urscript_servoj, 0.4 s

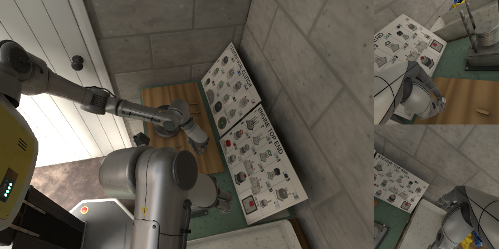R joints 79 53 -53 118 -118 96 -105, 554 -97 501, 0 0 -100, 100 0 0, 104, tips 9 -10 133, 25 112 135, 7 113 135, -11 113 131. L joints 13 26 -20 92 41 -57 -19, 616 257 83, 4 -3 -100, -79 62 -4, 3, tips 16 -38 134, 17 -66 135, 7 -47 73, -11 -44 65. Torso joints 920. Base. Camera 511 -262 1041, 6 57 -82, 100 -7 2
servoj([1.3733, 0.9253, -0.9273, 2.0583, -2.0589, 1.6798, -1.8301]) # right
rq_move(0) # right
set_thumb([0.009, -0.010, 0.133]) # right
set_index([0.025, 0.112, 0.135]) # right
set_middle([0.007, 0.113, 0.135]) # right
set_ring([-0.011, 0.113, 0.131]) # right
servoj([0.2322, 0.4603, -0.3431, 1.6007, 0.7174, -0.9904, -0.3287]) # left
rq_move(248) # left
set_thumb([0.016, -0.038, 0.134]) # left
set_index([0.017, -0.066, 0.135]) # left
set_middle([0.007, -0.047, 0.073]) # left
set_ring([-0.011, -0.044, 0.065]) # left
set_torso([0.920])
set_base([0.000, 0.000, 0.0000])

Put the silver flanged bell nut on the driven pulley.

servoj([1.3701, 0.9236, -0.9305, 2.0571, -2.0644, 1.6772, -1.8302]) # right
servoj([0.0288, 0.5215, -0.1750, 1.8612, 0.6125, -1.0783, -0.1291]) # left
rq_move(255) # left
set_thumb([0.017, -0.045, 0.132]) # left
set_index([0.018, -0.060, 0.133]) # left
set_middle([0.007, -0.048, 0.070]) # left
set_ring([-0.011, -0.046, 0.061]) # left
set_torso([0.922])
set_base([0.000, 0.000, 0.0002])
